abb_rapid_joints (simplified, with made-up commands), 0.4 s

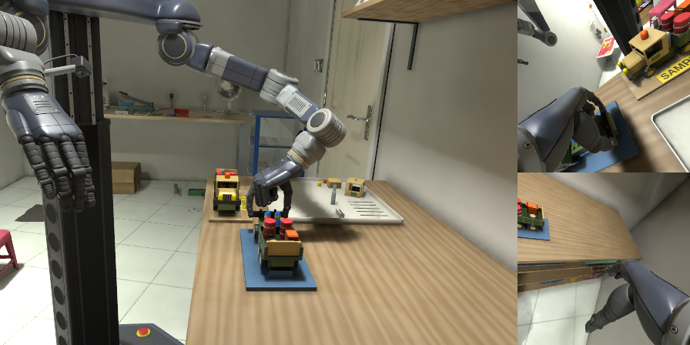R joints 80 41 -65 128 41 -98 17, 400 -288 203, 0 0 -100, 100 0 0, 96, tips 15 -12 123, 21 106 124, 4 106 125, -13 107 122, -28 104 102. L joints 34 71 -95 62 111 -88 -111, 457 151 62, 0 -1 -100, 72 69 -1, 44, tips 14 -7 124, 14 -86 125, 6 -45 63, -10 -43 56, -22 -42 51. Torso joints 630. Base. Camera 929 -538 387, -57 78 -27, 80 60 6
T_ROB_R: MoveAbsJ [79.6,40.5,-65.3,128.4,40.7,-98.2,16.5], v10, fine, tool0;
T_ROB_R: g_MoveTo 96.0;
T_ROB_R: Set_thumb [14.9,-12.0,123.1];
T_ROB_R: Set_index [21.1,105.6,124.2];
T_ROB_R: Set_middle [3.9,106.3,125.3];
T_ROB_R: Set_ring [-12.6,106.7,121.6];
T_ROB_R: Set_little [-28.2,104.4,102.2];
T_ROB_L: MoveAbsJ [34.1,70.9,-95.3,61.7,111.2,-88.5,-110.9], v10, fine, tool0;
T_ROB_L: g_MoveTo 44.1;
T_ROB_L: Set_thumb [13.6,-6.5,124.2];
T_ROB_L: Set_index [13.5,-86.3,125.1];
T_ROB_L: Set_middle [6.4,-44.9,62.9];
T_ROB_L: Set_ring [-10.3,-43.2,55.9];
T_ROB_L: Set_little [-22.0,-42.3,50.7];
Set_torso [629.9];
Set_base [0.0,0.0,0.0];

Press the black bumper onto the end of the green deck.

T_ROB_R: MoveAbsJ [79.7,40.4,-65.4,128.4,40.6,-98.2,16.5], v10, fine, tool0;
T_ROB_L: MoveAbsJ [34.2,71.0,-95.2,61.7,111.3,-88.6,-110.8], v10, fine, tool0;
T_ROB_L: g_MoveTo 30.5;
T_ROB_L: Set_thumb [14.0,-11.9,124.2];
T_ROB_L: Set_index [14.1,-80.8,125.1];
T_ROB_L: Set_middle [6.4,-44.9,62.8];
T_ROB_L: Set_ring [-10.6,-42.6,55.8];
T_ROB_L: Set_little [-21.6,-42.3,50.5];
Set_base [-0.1,0.1,0.0];
